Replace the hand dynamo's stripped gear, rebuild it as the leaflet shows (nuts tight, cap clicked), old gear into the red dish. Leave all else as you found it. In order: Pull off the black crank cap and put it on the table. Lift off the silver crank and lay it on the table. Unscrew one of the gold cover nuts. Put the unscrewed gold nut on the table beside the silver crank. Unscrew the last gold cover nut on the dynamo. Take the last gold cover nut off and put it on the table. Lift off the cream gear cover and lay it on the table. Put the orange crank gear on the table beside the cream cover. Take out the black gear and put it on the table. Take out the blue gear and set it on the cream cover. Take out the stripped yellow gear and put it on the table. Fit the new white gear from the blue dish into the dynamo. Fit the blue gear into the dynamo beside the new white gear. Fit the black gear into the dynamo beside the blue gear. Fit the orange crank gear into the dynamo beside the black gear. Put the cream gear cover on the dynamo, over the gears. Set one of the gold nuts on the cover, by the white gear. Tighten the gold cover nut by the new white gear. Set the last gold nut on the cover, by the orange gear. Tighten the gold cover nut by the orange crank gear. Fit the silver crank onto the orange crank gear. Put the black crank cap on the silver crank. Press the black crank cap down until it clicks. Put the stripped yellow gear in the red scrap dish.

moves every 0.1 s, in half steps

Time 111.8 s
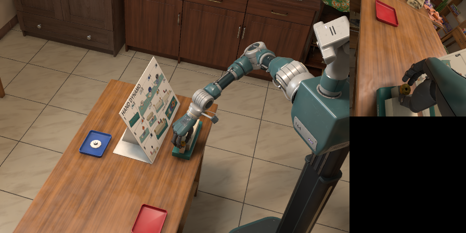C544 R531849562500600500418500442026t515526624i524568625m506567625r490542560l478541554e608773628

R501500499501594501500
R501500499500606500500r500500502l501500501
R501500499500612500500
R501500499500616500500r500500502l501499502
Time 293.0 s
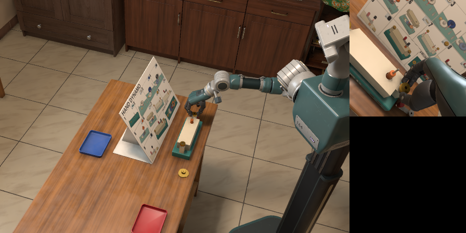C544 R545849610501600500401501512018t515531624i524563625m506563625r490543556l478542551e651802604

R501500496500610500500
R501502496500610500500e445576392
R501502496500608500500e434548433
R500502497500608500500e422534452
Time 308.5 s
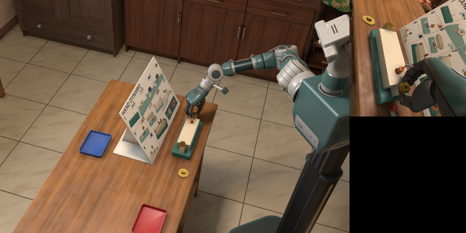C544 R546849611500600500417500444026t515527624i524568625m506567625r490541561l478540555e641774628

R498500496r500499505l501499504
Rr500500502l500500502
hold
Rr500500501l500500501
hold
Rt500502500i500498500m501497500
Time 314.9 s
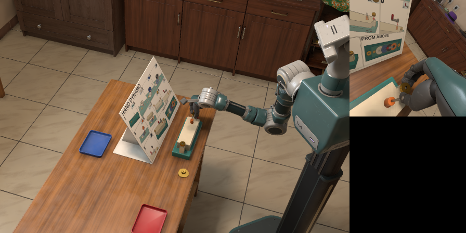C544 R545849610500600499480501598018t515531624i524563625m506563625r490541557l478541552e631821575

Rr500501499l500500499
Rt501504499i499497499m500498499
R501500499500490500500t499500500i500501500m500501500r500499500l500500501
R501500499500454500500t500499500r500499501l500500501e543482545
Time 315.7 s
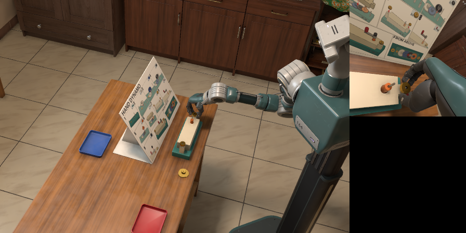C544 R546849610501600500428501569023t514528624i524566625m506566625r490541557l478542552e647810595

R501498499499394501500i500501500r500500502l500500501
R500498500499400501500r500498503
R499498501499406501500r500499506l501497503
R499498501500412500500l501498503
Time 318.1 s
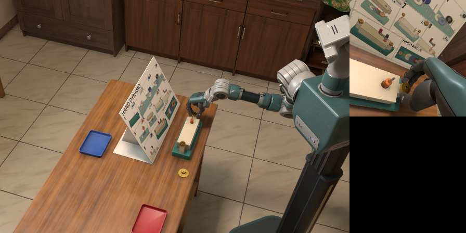C544 R545849610500600499419501559018t515531624i524563625m506563625r490540560l479540554e648812591

R501500496501608499500r500501497l500501498e431550428
R500500497501608499500e421532462
R500498497501594499500
R500498497501556499500r499501498l500501499e447514475
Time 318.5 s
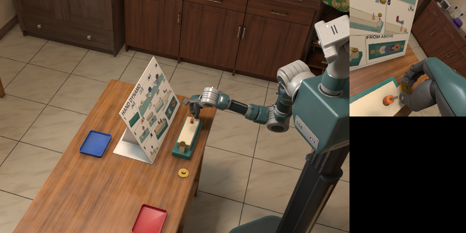C544 R545849610500600499472501596018t515530624i524563625m506563625r490541558l479541552e633820578

hold
hold
hold
Rt501505499i499496499m500497499r500501500
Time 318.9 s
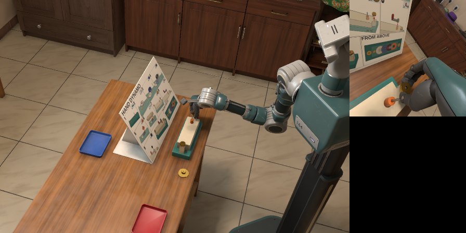C544 R545849610500600499480501598018t515531624i524563625m506563625r490542556l478542551e631821577

R501498499500490500500t500501500i500499500m500499500r500501500
R501500499500454500500t500499500i500501500m500501500r500499500
R503500500500416500500t500499500i500501500m500502500r500499500
R503500500500396500500t500498500i500502500m500502500e585438600
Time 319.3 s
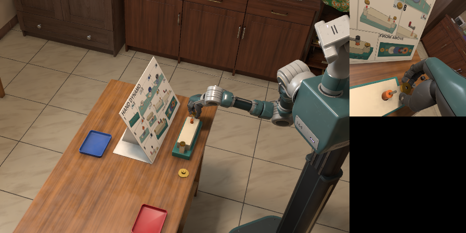C544 R545849610501600500443501582021t515529624i524565626m506566625r490541557l478542551e639817584

R503498500500392500500
R503498500500392500500
R501498499499394501500t500499500i500502500r500500502l500499501
R500498500499400501500
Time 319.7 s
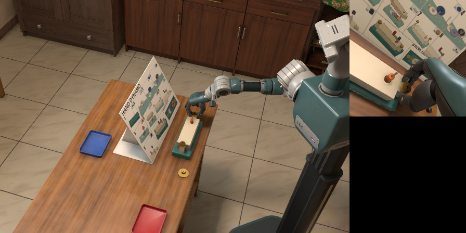C544 R546849610501600500402501519024t515528624i524567626m506567625r490541558l478541552e651798608

R500496500499406501500l500500501
R499498499500412500500r500500501l501500502
R497498500500418500500e443406567
R497498503500426500500e454472526
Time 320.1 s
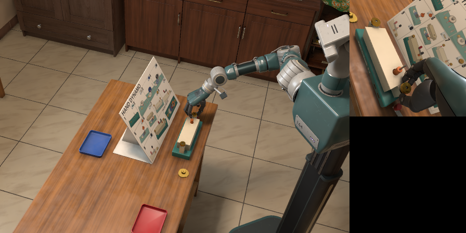C544 R546849611501600500409501459025t515527624i524567626m506567625r490541559l479541554e643774628

R497496500499450501500
R498496496499476501500r500500502l500499502
Rt500499500r500500503l500498503
Rm500501500r500500503
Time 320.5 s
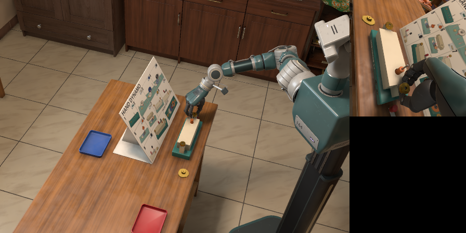C544 R545849611500600500417500444025t515527624i524567626m506567625r490541561l478540556e640774628

Rt500501500i499497500m500498500r500499505l500499504
R501500499500502500500t500504500i499494500m500495500e501514493
Re505520488
R500500497500504500500t500504501i500499500m500496500e505522488
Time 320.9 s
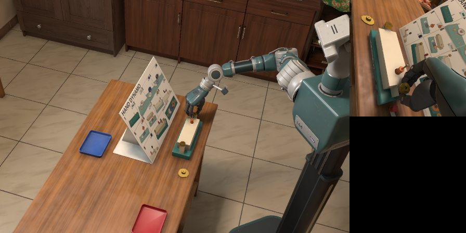C544 R545849611500600500417500445020t515529624i524564626m506563626r490540566l478539559e641776627

R501500499500506500500t501502499i500497499m500499499e507524487
R503500497500534500500t501507498i499495498m500498498r500500498l501501498e530554462
R503500497500570500500m500497498r500500497e550588429
R504500496500594500500l501501497e549602409
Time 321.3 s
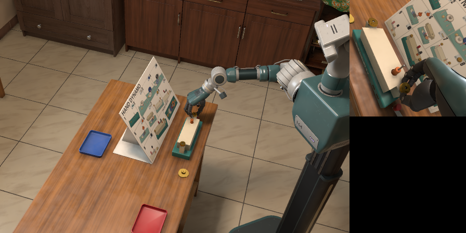C544 R545849611501600499403500476019t514530624i524564625m506563625r490540564l479540558e647787619

R503500494500602500500t502507498r500500497
R500500497501606501500t503508498i499494499m500495499r500500497l501500498e505608382
R501500499503608500500t503508498m500494498l500500498e481600379
R501500499501610499500t502508498r500500497l500500498e456586383
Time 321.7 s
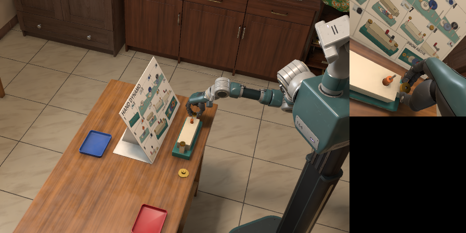C544 R546849610500600499409500541018t515531624i524563626m506564625r490540561l479540555e650809596

R500500497501608499500i499494498l500500498e437566406
R500500497500608500500r500501497l500501498e424550427
R500500497500608500500l500501498e415534454
R500500497501582499500e430518476
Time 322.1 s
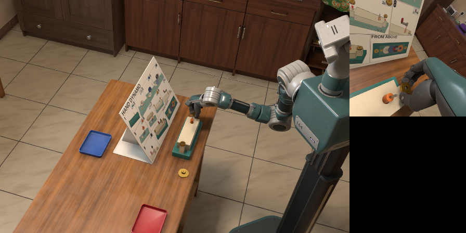C544 R545849610499600499472501596018t515531624i524563625m506563625r490541558l478541552e636820579

R501500499503538497500r500501499l500501498
hold
R503498497500500500500
Rr499501499
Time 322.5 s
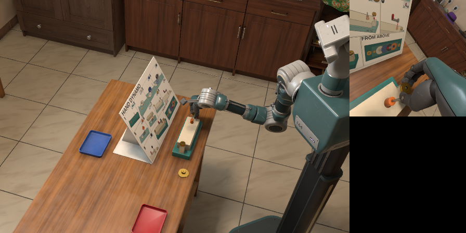C544 R545849610500600500480500598018t515531624i524563625m506563625r490542557l478542551e631820578

hold
Rt501504499i500497499m500498499
R501500499500498500500t500499500i500501500m500501500r501499501
R503500500500470500500
R503500500500430497500t500498500i500502500m500501500
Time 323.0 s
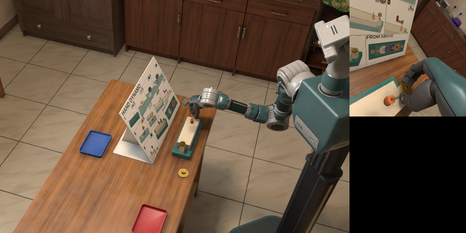C544 R545850610500600500466500594021t515529624i524565626m506565625r491541557l478542551e633820580

R503498500501402499500t500498500i500502500m500502500e581446592
R503498500500392500500m500501500
R503498500499390501500m500501500l500500501
R501498499499392501500i500501500r499499504l500499501
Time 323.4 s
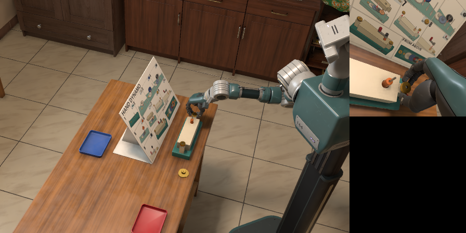C544 R546850610501600500410501544024t515528624i524566626m506567625r491541557l478542551e649806600

R500496500499396501500l500499501
R499496499499404501500r500500503l500500501
R499498499499410501500l500500501
R499498499500418500500l500500502e442386580
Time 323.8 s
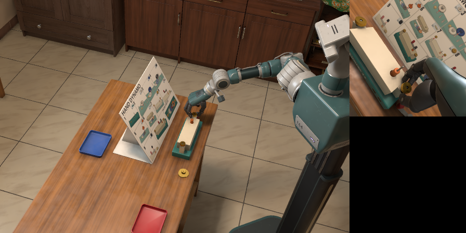C544 R546849610501600500402501478024t515528624i524567625m506567625r491541561l478541553e647780624

R496498502500424500500e445436545
R496498502500438500500e465494511
R499496499499464501500t500499500r500500501l501500502
Rr500500502
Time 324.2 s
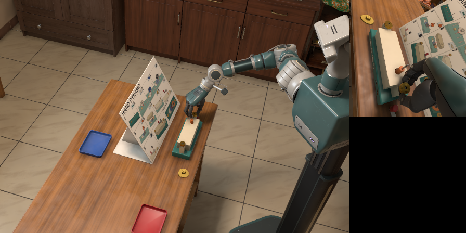C544 R545849611501600500417500445025t515527624i524567625m506567625r491541562l478541555e640773629

Rr500499503l500500502
Rl500500502
Rr499500502
R500500497t500500501i500498500m500498500r499500502l501498503
Rt500503501i500495500m500495500e500510494
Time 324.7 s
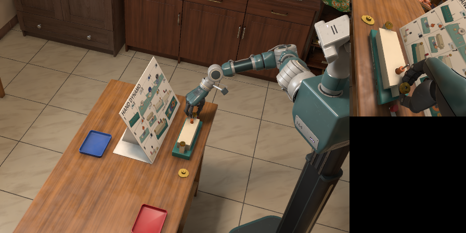C544 R545849611501600499417500445025t515527624i524567625m506567625r490540564l478541557e640773629

R500498497500502500500t500504500i500495500r500500501
Rt500506500i500495500m500496500l500500501e505520488
R501500499501506501500t501503499i499498499m500499499e509526487
R501500499501532501500t501507498i499497498m500497498r500501498l500500499e530554465
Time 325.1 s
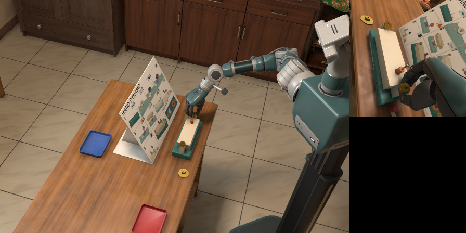C544 R545849611500600499415500447019t515529625i524563626m506563626r490540566l479539560e642777627

R503500497500566500500t502512496i499495498m500495497r500500497l501500497e550586434
R503500497500590500500t501511497m500495498r500500497e549600415
R501500496500602500500i499494498r500500497l501501497
R501498496500606500500m500494498r500500497
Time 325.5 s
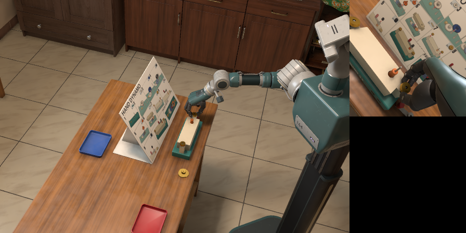C544 R546849610501600499400501492018t514531624i524564625m506564625r490540563l479539557e651796611

R501498496500608500500t502509498r500500497l500500498
R500500497501608499500r500500497l500500498e459592383
R500500497501608499500
R500500497501608499500r500501497l500501498e423556418
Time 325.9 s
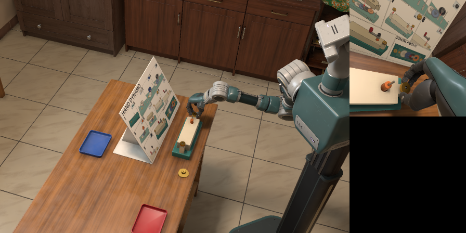C544 R546849610500600499430501571018t515531624i524563625m506563625r490540559l479540554e644815586

R500500497501608499500e413540441
R500498497501584499500e427522470
R500498497501542499500r500501499l500501498
hold
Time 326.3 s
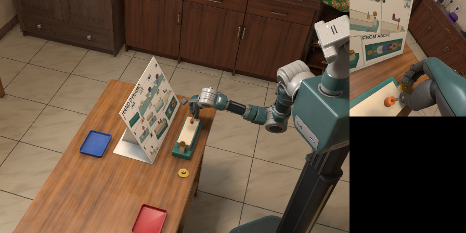C544 R545850610500600499480501598018t514531624i524563625m506563625r490541557l478541552e631821577

R501498499501500499500
Ri499494499r499501499
hold
Rt501505499i499497499m500497499
R501498499500498500500t501500500i500500499m500499500r501499501
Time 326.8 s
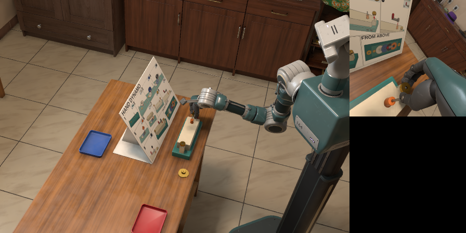C544 R545850610501600500480501598018t514531624i524563625m506563625r490542556l478542551e631821578

R501498499500474500500t500499500i500501500m500501500
R501500499500434500500t500498500i500502500m500502500
R503500500500404500500t500498500i500502500m500502500e586448590
R504498501500392500500i500502500
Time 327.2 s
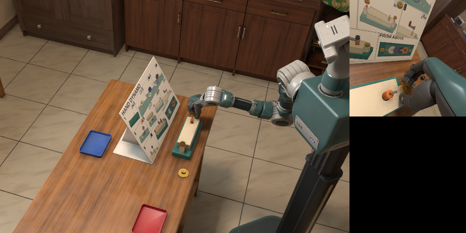C544 R545850610501600500443501582022t514528624i524565625m506566625r491541557l478542551e641816587

R503498500499392501500i500501500
R501498499499392501500t500499500m500501500r499500503l500499501
R500496500499396501500r499499504l501498505
R500496500499402501500
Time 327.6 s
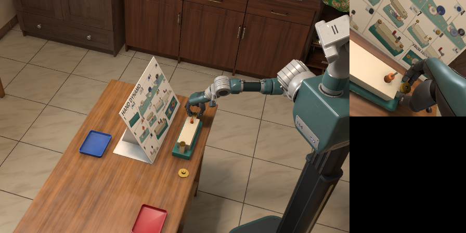C544 R546849610501600500402501520024t514527624i524566625m506567626r490541559l478540552e651795612

R500498500499408501500i500501500r500498503l500499503
R499498501500416500500t501499500r500499503l500500502e445386583
R496498502500422500500e447436546
R497496500500436500500r500500502l500500502e462494511
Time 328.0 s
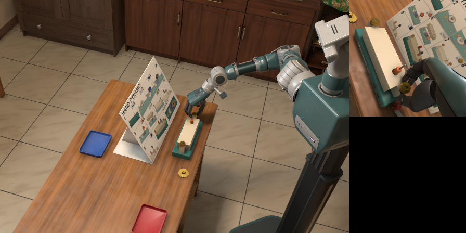C544 R546849611501600500409501459026t515527624i524567625m506567626r490539563l478539556e642773629

R499496499499462501500i499500500r500500502
Rl500500502
Rr500501501
Rr500501501
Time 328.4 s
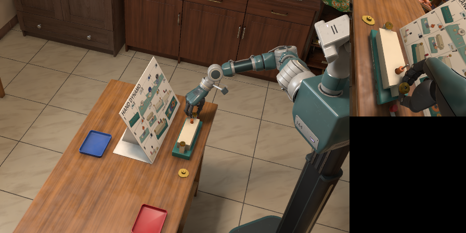C544 R545849611500600499417500444026t515526624i523567625m506567626r490539565l478539558e640775628

R500500497l501500501
Rt500502500m500498500
Rt500505500i500496500m500494500
R500500497500502500500e502516491
R501500499500504500500t500505500i500496500m500496500e507524487
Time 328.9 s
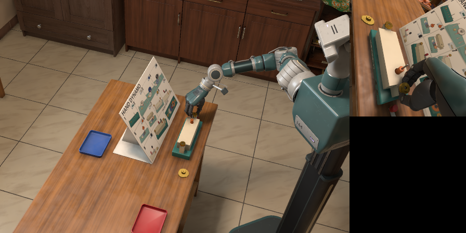C544 R545849611500600499416500445020t515529625i523565625m506563626r490540566l479539559e641776628

R501500499500506500500t500502499i500501500m500498499e508526486
R503500497500534500500t500506498i500499499m500497498r500500499e528552464
R503500497500570500500t501510497i499496499m500494497r500500497l500500497e550588432
R503500494500594500500t501511497i499494499e550602410
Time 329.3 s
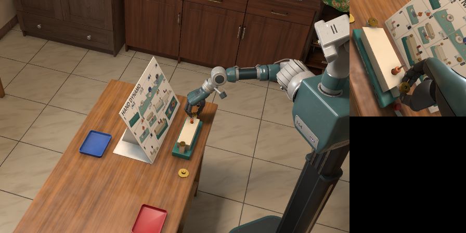C544 R546849611501600499403500475018t514531624i523565625m506563625r490540564l479539558e647787620

R503498494500604500500r500500497
R501500496500606500500t503510498m500494498r500500497l501501498e507608381
R500500494501608499500t503509498l501501498e481602379
R500500494501610499500r500500497l501501498e456588386
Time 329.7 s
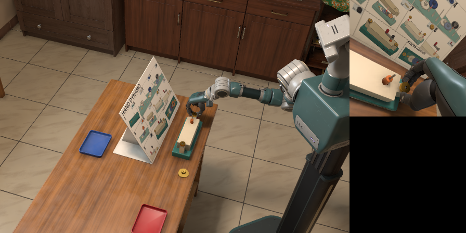C544 R546849610501600499413501549018t514531624i523565625m507563626r490540561l479540555e650808596

R498500496503610500500m499493497l500500498e436574395
R498500496501608499500r500501497l500500498e423554421
R498500496500608500500e413534450
R498500496500582500500t503509497m500494498r500501498l500501498e431516480
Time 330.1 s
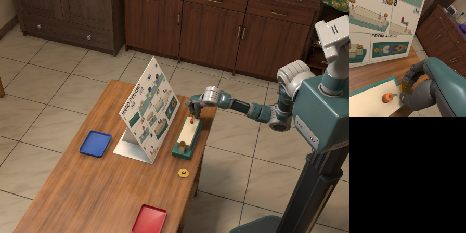C544 R545850610500600499471501596018t514531624i523564625m506563625r490541558l479541553e636820579

R500498497501540499500
hold
Rr499501499
Rt502506499i500497499m500496499
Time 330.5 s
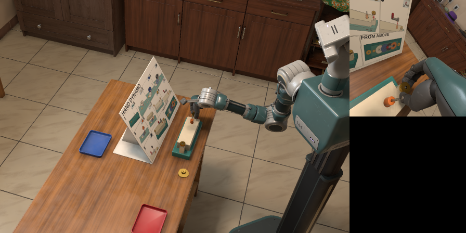C544 R546850610501600499480501598018t515531624i523564625m506563625r490542557l478541551e631820579

R500500497501498501500t501503499i500498499m500498499r500501500
Rt499500500i499500500m500500499r501499501
R500498497501470501500t500499500i500501500m500501500
R500500500501430499500t500499500i500502500m500502500
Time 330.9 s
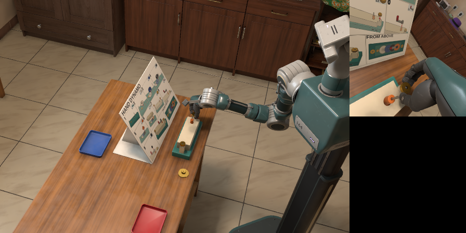C544 R545850610500600500466500594021t515529624i523565625m506565626r491541557l478541551e633820580

R503498500501402499500t500498500i500502500m500501500e583444596
R503498500500392500500t500498500
R503498500500390500500m500501500
R500498500500392500500t501500500
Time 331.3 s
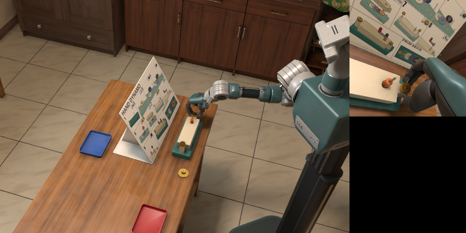C544 R546850610501600501410500544024t515527624i523567625m506566625r491541557l478541551e649805601

R500498500499398501500t500501500
R500498500499406501500t500501500m500501500r500500501l500499501
R500498500500414500500t500499500r499500503l500499504
R499498499500422500500r499499503l500499503
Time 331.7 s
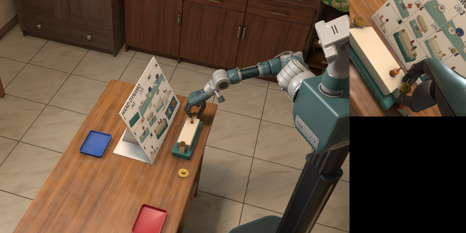C544 R546849610500600501402501479025t515528624i523567625m506567626r490541559l478540554e647779624

R499498501500430500500l501498503e448430544
R497498503500436500500r500501504l501498503e466498507
R499496499500458500500r500501504
R498496496499482501500
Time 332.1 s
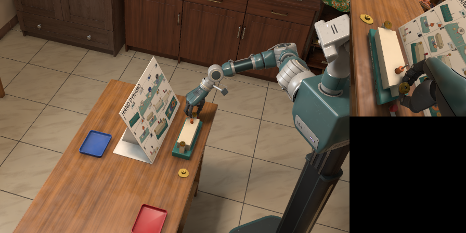C544 R545849611500600500416500446025t515527624i523567625m506567626r490541563l479538557e640772629

Rr500500502l500500502
R501500499r500500502
Rt500501501i501498500m500497500l500501502
Rt500504501i501495500m500495500e503514494
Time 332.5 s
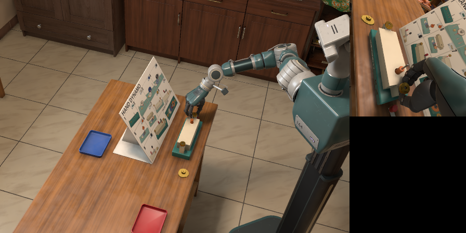C544 R545849611500600500417500445024t515527624i524566625m506566626r490541566l479539559e640772629

R500500497500502500500t500504500i500495500m500495500e504522490
Rt500502500i500499500m500499500e505522488
R501498499500504500500t501506498i499498499m500498499r500500499l500500499e505522488
R501500499500516500500t501512496i499496498m500496497r500500497l501500497e516534480
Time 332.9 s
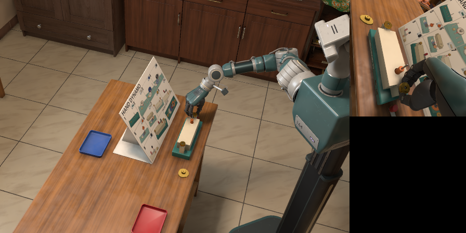C544 R545849611500600500415500447019t515530624i524564625m506563625r490541565l478539559e641776627

R501500496500530500500t501515496i499493498m500494497e527552465
R501498496500538500500t501511497i499494498m500495498r500500497l501501497e529558456
R500498497500540500500t502509498r500500497l501500497
R500498497500540500500t503511497l500500498
